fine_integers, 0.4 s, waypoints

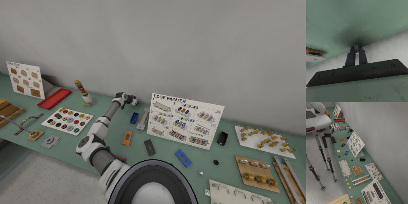R 893 145 19, 50 -35 -79, 58 82 0, 11. Base. Head 0 46. Camera 251 0 689, 70 0 -72, 0 -100 0
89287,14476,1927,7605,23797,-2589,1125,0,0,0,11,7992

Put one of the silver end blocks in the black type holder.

87667,16443,3383,7582,23817,-2565,0,-4,-6,0,13,7993
